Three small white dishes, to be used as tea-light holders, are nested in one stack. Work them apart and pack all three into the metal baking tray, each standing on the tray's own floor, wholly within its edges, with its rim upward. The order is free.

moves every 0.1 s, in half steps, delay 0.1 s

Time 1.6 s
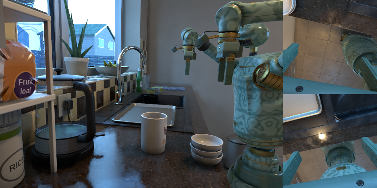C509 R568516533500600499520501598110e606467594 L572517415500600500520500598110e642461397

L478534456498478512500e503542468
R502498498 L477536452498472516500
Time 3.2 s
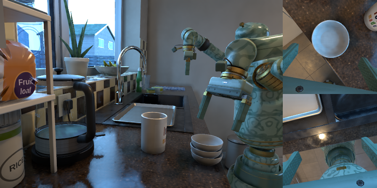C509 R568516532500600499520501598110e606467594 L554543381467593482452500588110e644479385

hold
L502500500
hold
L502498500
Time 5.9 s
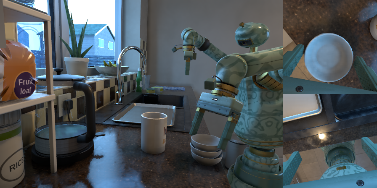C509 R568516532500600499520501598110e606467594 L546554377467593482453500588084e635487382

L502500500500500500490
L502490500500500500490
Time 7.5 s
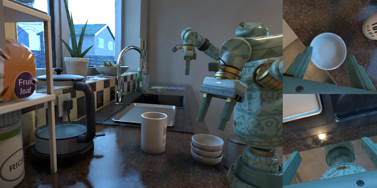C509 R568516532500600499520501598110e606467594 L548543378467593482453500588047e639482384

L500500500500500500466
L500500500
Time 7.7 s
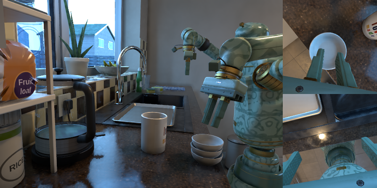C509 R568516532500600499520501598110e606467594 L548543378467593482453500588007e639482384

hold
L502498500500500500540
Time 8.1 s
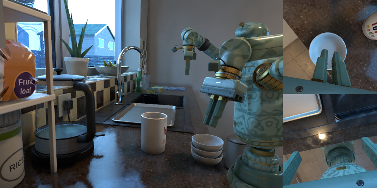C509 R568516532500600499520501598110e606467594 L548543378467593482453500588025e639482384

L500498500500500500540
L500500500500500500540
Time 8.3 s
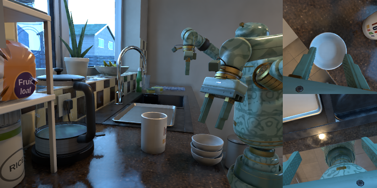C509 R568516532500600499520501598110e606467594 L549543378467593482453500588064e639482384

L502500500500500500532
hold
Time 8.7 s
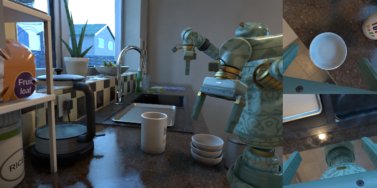C509 R568516532500600499520501598110e606467594 L549543378467593482453500588110e639482384

L494538497e491524491
L493554495
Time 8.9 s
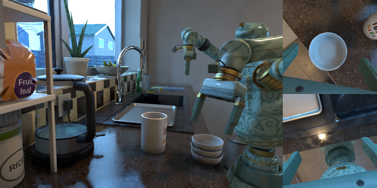C509 R568516533500600499520501598110e606467594 L548545378467593482453500588110e638483384

L493550495
L496534497
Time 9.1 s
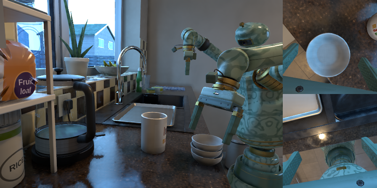C509 R568516532500600499520501598110e606466594 L547552377467593482453500588110e637486383

L500514500
hold
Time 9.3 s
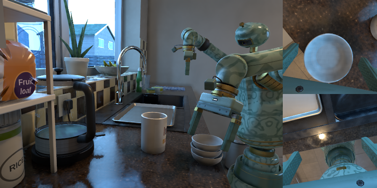C509 R568516532500600499520501598110e606467594 L547555377467593482453500588110e636488382

hold
L500498500500502500460
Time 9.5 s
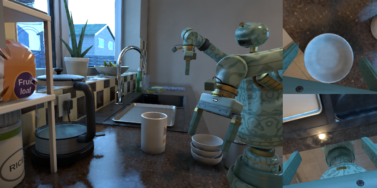C509 R568516532500600499520501598110e606467594 L547555377467593482453500588110e636488382

L500498500500502500460
L500500500500500500460
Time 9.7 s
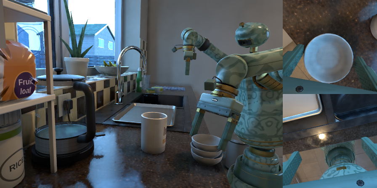C509 R568516532500600499520501598110e606467594 L547555377467593483453500588084e636488382

L502500500500500500490
L502490500500500500490
L502472500500500500490
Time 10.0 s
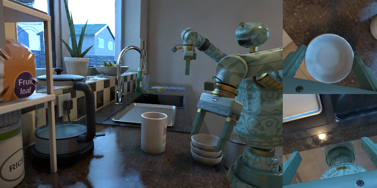C509 R568516533500600499520501598110e606467594 L547555377467593483453500588084e636488382

L504454503
L511444506
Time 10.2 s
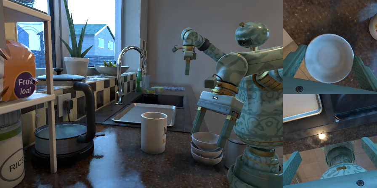C509 R568516532500600499520501598110e606467594 L547552377467593483453500588084e636487383

L513452506
L507476505
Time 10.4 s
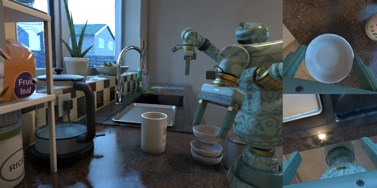C509 R568516532500600499520501598110e606467594 L548546378467593483453500588084e638484383

L502494500
hold
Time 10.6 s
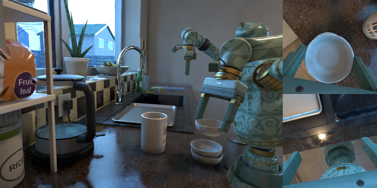C509 R568516533500600499520501598110e606466594 L549543378467593483453500588084e639483384

hold
L496496530500504500500
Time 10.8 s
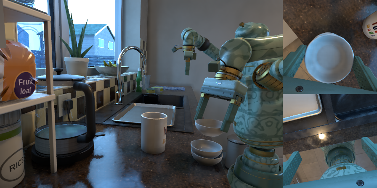C509 R568516532500600499520501598110e606467594 L548543378467593483453500588084e639483384

L489496561500510500500
L482496582500514500500e478510499
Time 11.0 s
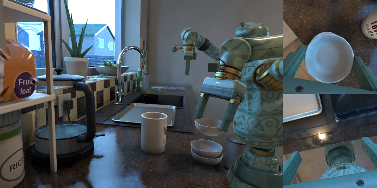C509 R568516532500600499520501598110e606467594 L548543380467593483454500589084e638482384

L480496596500518502500
L479498604500522500500
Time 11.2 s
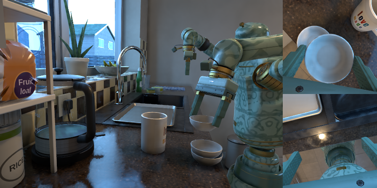C509 R568516533500600499520501598110e606467594 L546543389466593485459500591084e636483384

L478498606502526500500
L476500606502526500500
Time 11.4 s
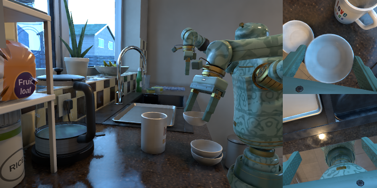C509 R568516532500600499520501598110e606467594 L544543401465593487467501594084e631485384

L476502606502526500500
L478502606502528502500
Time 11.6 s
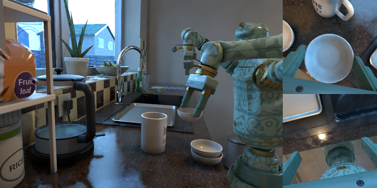C509 R568516532500600499520500598110e606467594 L541543412464593491476500597084e625487384

L478500606500530502500
L478502606500530500500
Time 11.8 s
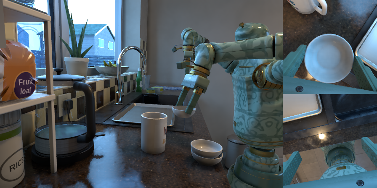C509 R568516532500600499520500598110e606467594 L539543424463593495486500599084e619486386

L476504608502530500500
L476504608502528502500
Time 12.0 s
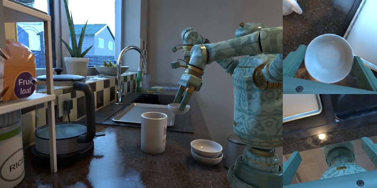C509 R568516532500600499520500598110e606467594 L537544436463593498497501600084e612480392

L478504606502528502500
L480504606502530500500
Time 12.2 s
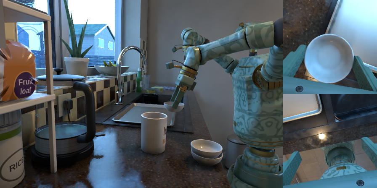C509 R568516532500600499520500598110e606467594 L534545448463593502508501600084e605475398

L478504606502528500500
L476504606502526500500e442490566
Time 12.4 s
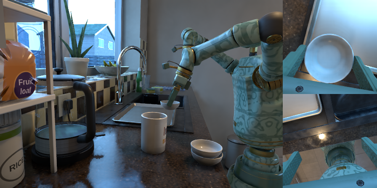C509 R568516533500600499520500598110e606467594 L532545459463593507519500598084e599472405

L478506606502526502500e443506558
L478510606500524502500e440526554
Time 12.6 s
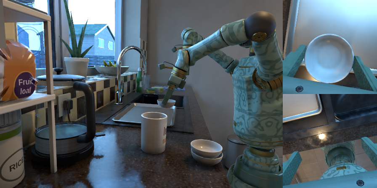C509 R568516533500600499520501598110e606467594 L529546471465593510528500596084e593470413

L479514602500522502500e438542552
L481530586502516500500e444546548
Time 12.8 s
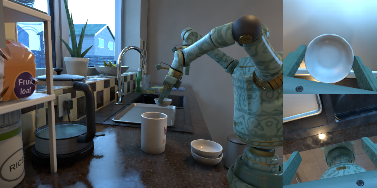C509 R568516533500600499520501598110e606467594 L527548483465593513537500593084e586473419

L486544567502510500500e457536544
L492548541502506502500e471526534
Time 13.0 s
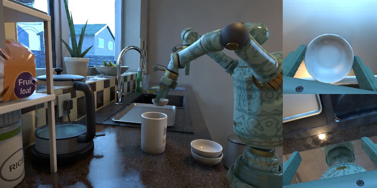C509 R568516533500600499520501598110e606467594 L525551493467593516543500590084e579478425

L495542521e481522521
L497532508
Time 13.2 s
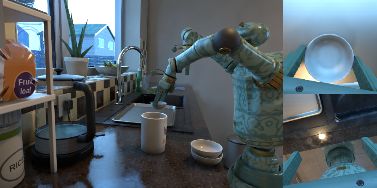C509 R568516533500600499520501598110e606466594 L524556498467593517545500589084e576480429

L500520502
L502508500
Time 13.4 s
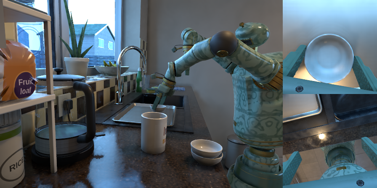C509 R568517533500600499520501598110e606467594 L524560499467593517545500589084e575483430

hold
L500498500
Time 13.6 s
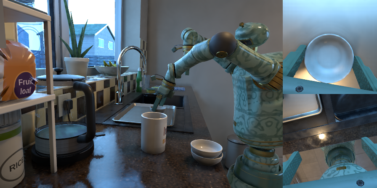C509 R568516533500600499520501598110e606467594 L524562499466593517545500589084e574483430

hold
L500500500500500500526
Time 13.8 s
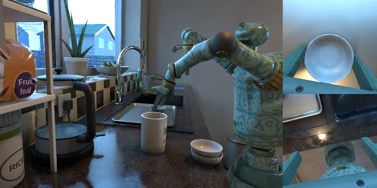C509 R568516533500600499520501598110e606467594 L524562499466593517545500589084e574483430

hold
hold
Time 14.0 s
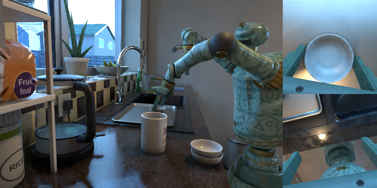C509 R568516533500600499520501598110e606467594 L524562499467593517545500589102e574483430

hold
L502494498
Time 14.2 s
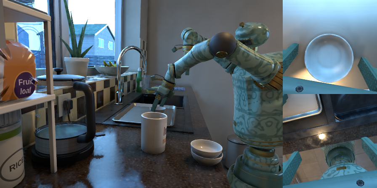C509 R568516533500600499520501598110e606467594 L524562499467593517545500589110e574483430

L503474494
L504452486
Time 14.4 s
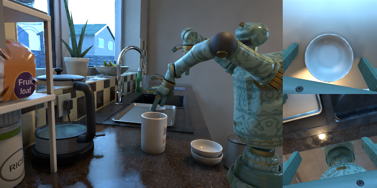C509 R568516533500600499520501598110e606467594 L524561499467593517545500589110e574483430

L512440461500494500500
L518442432500488500500
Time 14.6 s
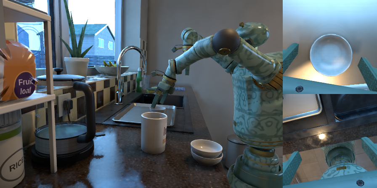C509 R568516533500600499520501598110e606467594 L524555497466593517545500589110e576480429

L523462410500482500500e547490428
L527484399500478498500e550504422
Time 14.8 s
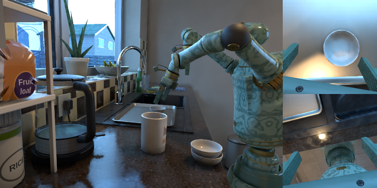C509 R568516533500600499520501598110e606467594 L526549488465592515540500592110e581477422

L527496395500476498500e554512421
L526498393498474500500e555520425
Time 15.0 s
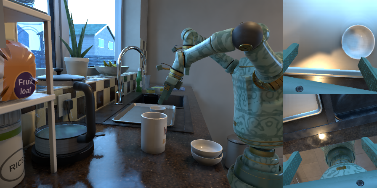C509 R568516532500600499520501598110e606467594 L529548476464592513532499595110e587478413

L526500393498472500500e557526429
L528500393500470498500e560534432
